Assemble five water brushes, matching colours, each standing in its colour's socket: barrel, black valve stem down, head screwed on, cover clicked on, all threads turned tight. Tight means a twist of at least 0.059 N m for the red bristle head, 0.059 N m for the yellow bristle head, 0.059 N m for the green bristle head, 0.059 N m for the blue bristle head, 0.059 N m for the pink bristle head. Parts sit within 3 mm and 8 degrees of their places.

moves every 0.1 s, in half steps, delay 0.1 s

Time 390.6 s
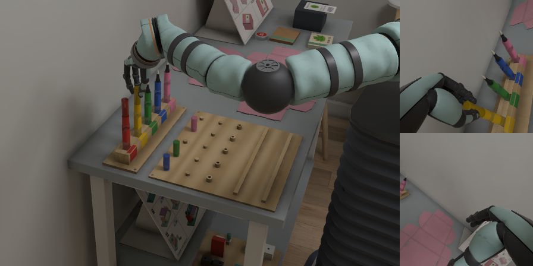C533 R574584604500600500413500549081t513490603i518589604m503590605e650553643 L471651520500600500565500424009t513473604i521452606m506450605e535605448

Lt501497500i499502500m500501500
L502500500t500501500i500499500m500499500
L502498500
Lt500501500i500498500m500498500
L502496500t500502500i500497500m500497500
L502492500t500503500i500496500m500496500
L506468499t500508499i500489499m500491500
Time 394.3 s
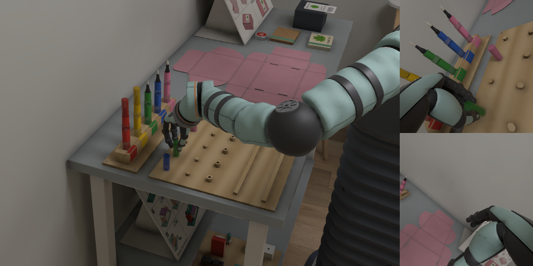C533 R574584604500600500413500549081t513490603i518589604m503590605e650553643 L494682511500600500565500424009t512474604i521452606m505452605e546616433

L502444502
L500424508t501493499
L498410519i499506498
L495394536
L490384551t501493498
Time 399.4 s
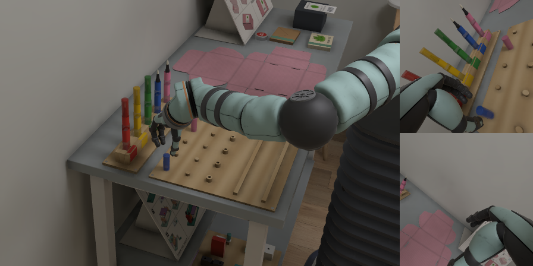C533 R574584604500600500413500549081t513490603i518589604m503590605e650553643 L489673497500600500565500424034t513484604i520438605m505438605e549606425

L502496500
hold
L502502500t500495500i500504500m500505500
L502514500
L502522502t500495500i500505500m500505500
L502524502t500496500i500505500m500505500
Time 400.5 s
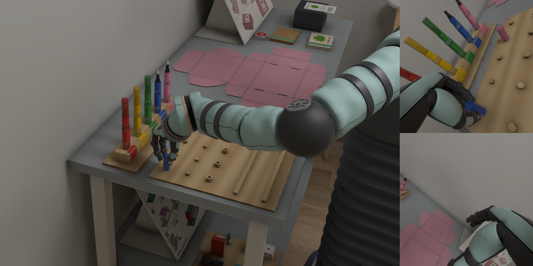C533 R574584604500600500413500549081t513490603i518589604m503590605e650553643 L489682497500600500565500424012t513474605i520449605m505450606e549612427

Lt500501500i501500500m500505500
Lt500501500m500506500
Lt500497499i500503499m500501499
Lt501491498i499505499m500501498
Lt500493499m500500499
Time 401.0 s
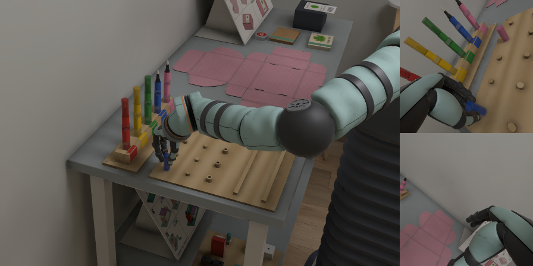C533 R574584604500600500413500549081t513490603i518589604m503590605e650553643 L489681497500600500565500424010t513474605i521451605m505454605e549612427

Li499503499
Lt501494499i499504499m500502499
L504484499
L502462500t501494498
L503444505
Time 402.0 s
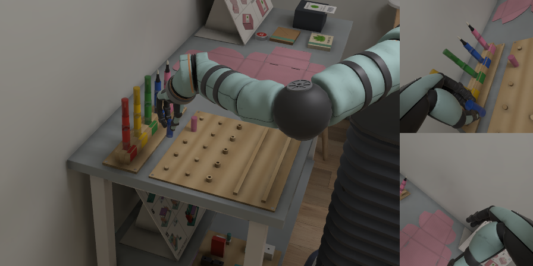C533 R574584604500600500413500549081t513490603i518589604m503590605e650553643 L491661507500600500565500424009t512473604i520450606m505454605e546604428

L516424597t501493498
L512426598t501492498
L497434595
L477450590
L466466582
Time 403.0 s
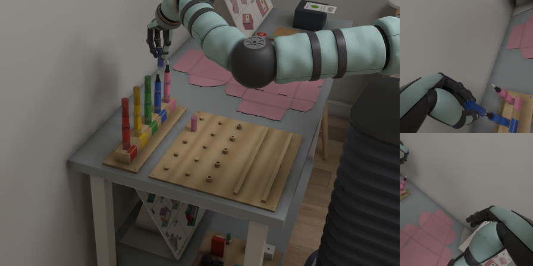C533 R574584604500600500413500549081t513490603i518589604m503590605e650553643 L481641549500600500564500424008t512473604i520450605m505454605e531603466

L500500498
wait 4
L502496498
hold
L502496498
hold
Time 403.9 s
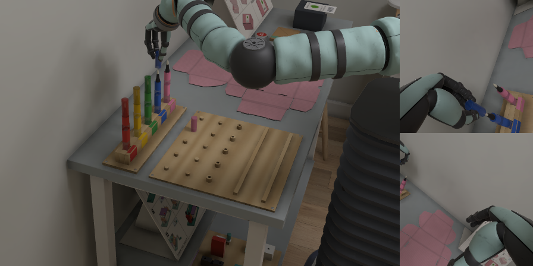C533 R574584604500600500413500549081t513490603i518589604m503590605e650553643 L480641548500600500565500424008t512473604i520450605m505454605e531603466

hold
L502508500t502493498i499506498
L504522499
L504528497
L502528498
L502528500
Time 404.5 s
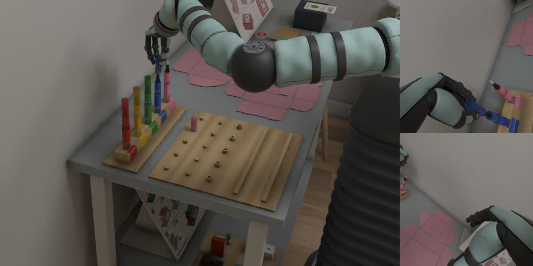C533 R574584604500600500413500549081t513490603i518589604m503590605e650553643 L480646548500600500565500424008t513473604i521451605m505454605e531606466

L504524499
L502512500
L502502500
hold
hold
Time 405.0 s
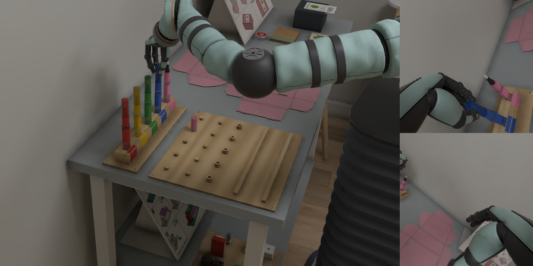C533 R574584604500600500413500549081t513490603i518589604m503590605e650553643 L480651548500600500565500424008t513473604i521451605m505454605e532608466

L502498498t502495499i499504499m500501500
L502500498t501498500i500501500
Lt500501500i500499500m500499500
L502496500t500501500i500499500
Lt500502500i500498500m500498500
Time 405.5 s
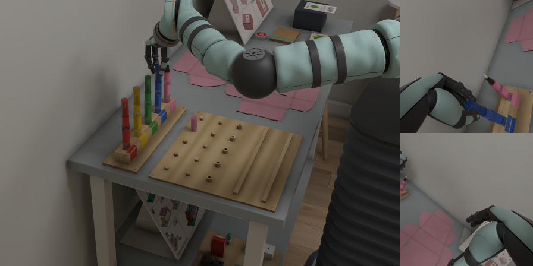C533 R574584604500600500413500549081t513490603i518589604m503590605e650553643 L480651548500600500565500424011t513475605i521449606m505453605e532608466

L502492500t500502500i500497500m500497500
L505470497t500505500i500494500m500492500
L517450493t500510500i499490500m500486500
L553464481t500507500
L587496468
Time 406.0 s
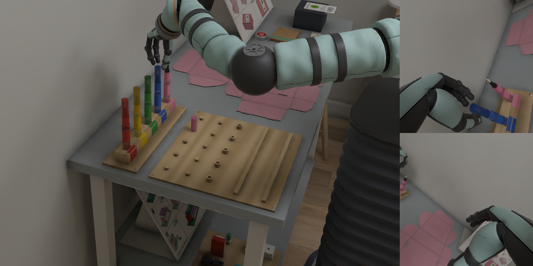C533 R574584604500600500413500549081t513490603i518589604m503590605e650553643 L485645546499600500565500424030t512483605i520440606m505440605e532605461

L595534464500498498500
L585566466
L561592478
L534604489
L517590494
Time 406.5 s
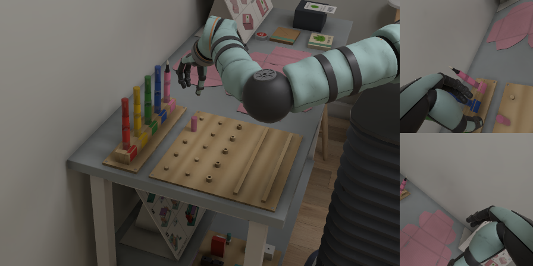C533 R574584604500600500413500549081t513490603i518589604m503590605e650553643 L504664539500600500565500424034t512484605i520438606m505438605e537614450

L507564496
L504532499
L504508499
hold
hold
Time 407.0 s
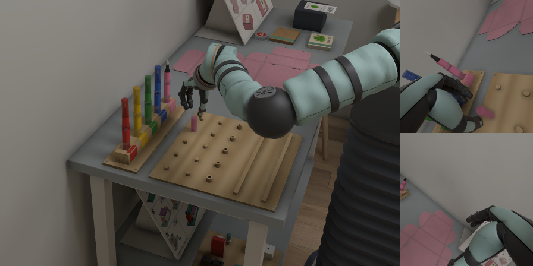C533 R574584604500600500413500549081t513490603i518589604m503590605e650553643 L504673539500600500565500424034t512484605i520438606m505438605e539619450

L502508500t500496500i500504500m500503500
L502520500t500494500i500507500m500505500
L502526500500502502500m500505500
L502526500t500495500i500507500m500505500
L502520502t500496500i500507500m500505500
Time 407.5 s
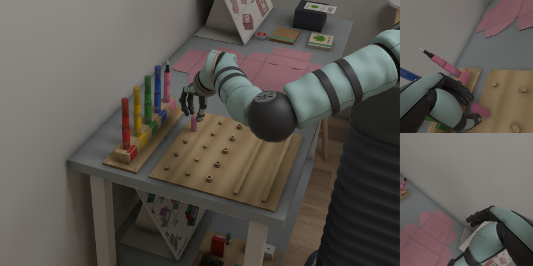C533 R574584604500600500413500549081t513490603i518589604m503590605e650553643 L504679539500600500565500424021t512478605i520445606m505443605e540622451

L502516500t500496500i500507499m500505500
L502508500t500496500i500507499m500505500
Lt500495500i500506500m500505500
L502498500t501500500i499500500m500505500
Lt500501500m500505500
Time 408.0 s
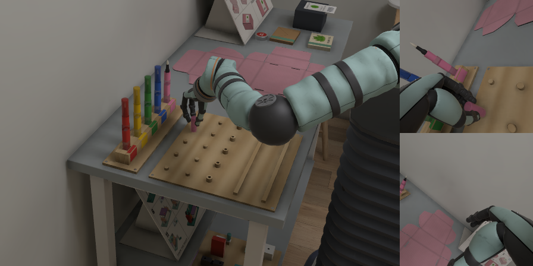C533 R574584604500600500413500549081t513490603i518589604m503590605e650553643 L504681540500600500565500424011t512475605i521452606m505451606e540624451

Lt500496499i499504499m500501500
Lt501491498i500507499m500501499
Li500506499
hold
Lm500502499
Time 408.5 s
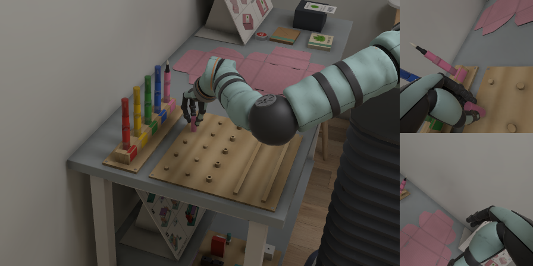C533 R574584604500600500413500549081t513490603i518589604m503590605e650553643 L504681539500600500565500424009t512474605i521453606m505451605e540624451

L502492498
L502470500
L502444502e485466497
L499424506
L497412517
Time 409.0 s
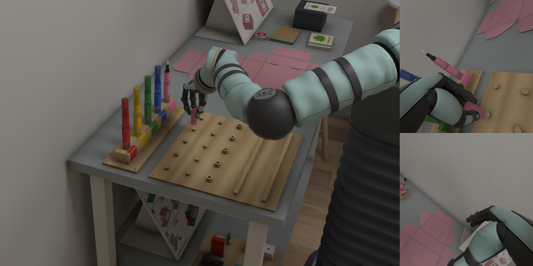C533 R574584604500600500413500549081t513490603i518589604m503590605e650553643 L504671540499600500565501424009t512474605i521453606m505451605e538618451

L495394536
L490384551
L475388560t501492498i498505498
L460404563
L445434560
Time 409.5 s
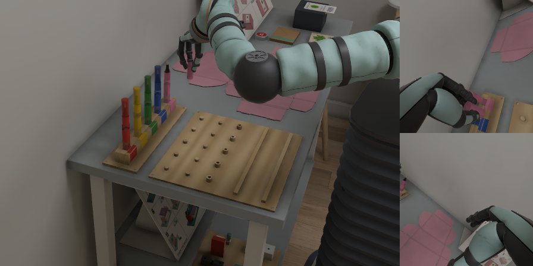C533 R574584604500600500413500549081t513490603i518589604m503590605e650553643 L498643554500600500565500424009t512474605i520453606m505451605e531604464

L435466552m500503498
L444492536
L461508520t501491498
L481508506
L496502499
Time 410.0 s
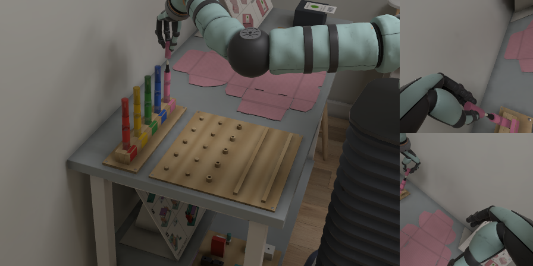C533 R574584604500600500413500549081t513490603i518589604m503590605e650553643 L485641563500600500565500424009t512473605i520453606m505451605e530603477

hold
hold
L502500500
L502504502
L504512501
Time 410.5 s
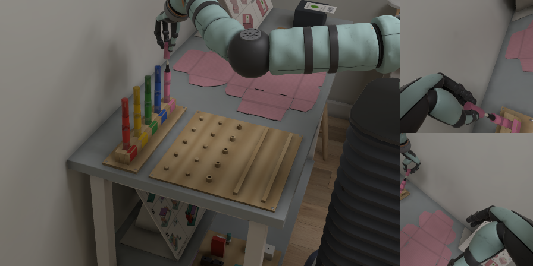C533 R574584604500600500413500549081t513490603i518589604m503590605e650553643 L485641563500600500565500424009t512473605i520453606m505451605e530604477

L504520499
L502526498
L502530498
L504528497
L504522499
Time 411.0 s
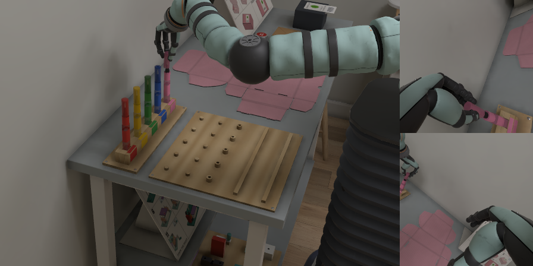C533 R574584604500600500413500549081t513490603i518589604m503590605e650553643 L485649563500600500565500424009t512473605i520453606m505451605e531608477

L502512500
hold
L502500498
Lt503491497m500503499
Lt502494499i499504499m500502500
Lt501498500i500501500m500501500
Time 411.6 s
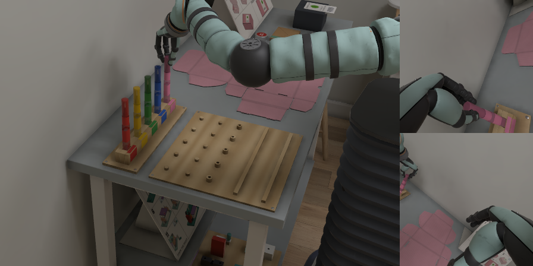C533 R574584604500600500413500549081t513490603i518589604m503590605e650553643 L485651563499600500565500424009t512473605i520453606m505451605e531609478

L502502500t500501500i500499500m500499500
L502500500t500501500
Lt500502500i500498500m500498500
Lt500502500i500497500m500497500
L502490498t500505500i500493500m500494500
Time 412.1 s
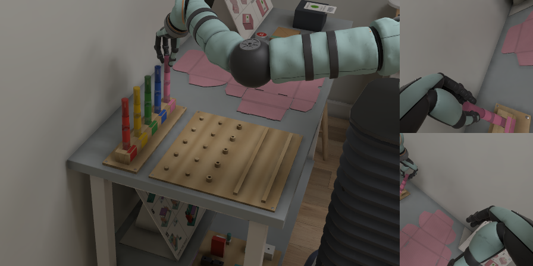C533 R574584604500600500413500549081t513490603i518589604m503590605e650553643 L485651563500600500565500424013t512476605i520451606m505449605e531609478

L502468498t501509499i500487499m500489500
L502448500503494504500t501507499i500488499
L494452501509478514500
L486466503513464524500t500501500i500497500
L485476505516456529500
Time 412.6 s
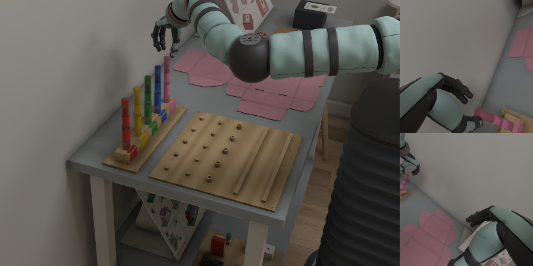C533 R574584604500600500413500549081t513490603i518589604m503590605e650553643 L484643563492600504573508432034t512484604i520438605m505438605e531606476

L483480507519452533500
L484482509521450533500
L486484509520452531500
L487486507515460525500
L491490504510472520500
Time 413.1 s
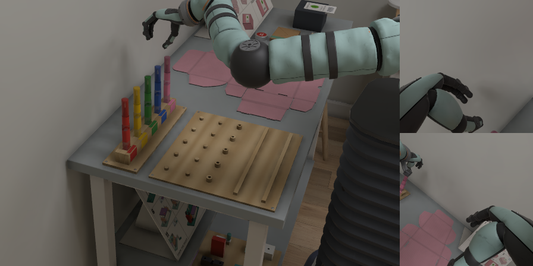C533 R574584604500600500413500549081t513490603i518589604m503590605e650553643 L478638566461592510587540472034t512484604i520437605m505438605e533612482

L498494500506486511500
hold
hold
hold
Lt501500500
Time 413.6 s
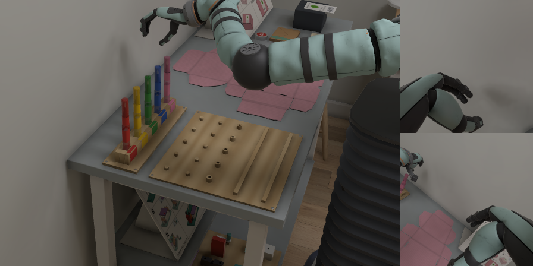C533 R574584604500600500413500549081t513490603i518589604m503590605e650553643 L477637566454588510586547482034t512484604i520437605m505438605e533614484

Lt513495500i500491500m500496501
Lt534477494i501473497m500482503
Lt543460481i502455486m499454496
Lt530448467i501458481m498444483
Lt501447462i501471480m498457479
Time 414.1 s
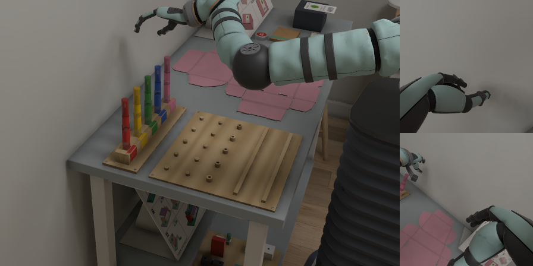C533 R574584604500600500413500549081t513490603i518589604m503590605e650553643 L477637566454588510586547482041t559448588i522395595m505394603e533614484

Lt490466475i500486488
Lt492487490i500496496m500496496
Lt497498499i499506505m500504503
Lt501501501i498525512m500518511
Lt502503503i498541508m500537510
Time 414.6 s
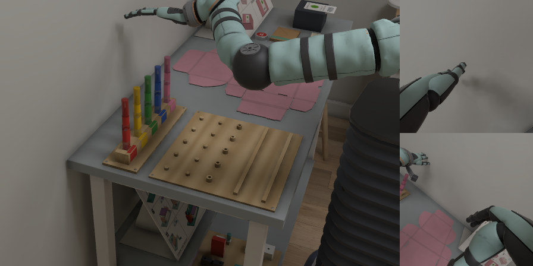C533 R574584604500600500413500549081t513490603i518589604m503590605e650553643 L477637566454588510586547482017t552416564i521392591m504381594e533614484

Lt502504503i498538499m500545502
Lt501502502i499525493m500534494
Lt501502501
Lm500506496
hold
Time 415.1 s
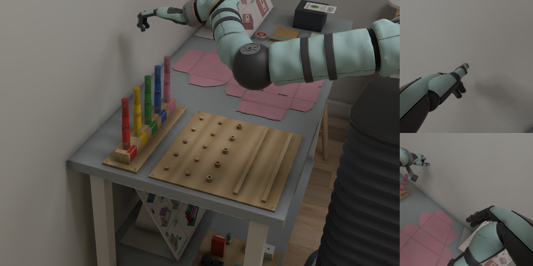C533 R574584604500600500413500549081t513490603i518589604m503590605e650553643 L477637566454588510586547482000t554419567i519432588m504428594e533614484

L502502498
L500530498
L500562500500498500500e509520506
L502580500e512528510
L502584498e514532509
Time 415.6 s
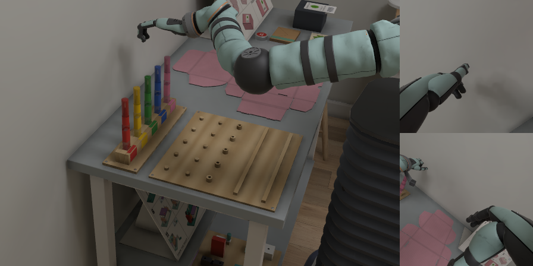C533 R574584604500600500413500549081t513490603i518589604m503590605e650553643 L476647567454588509587547483000t554420567i519432588m504429593e534616485

L502572498e514528509
L504554497e512522510
L504534497e508514509
L502524498
L502520498
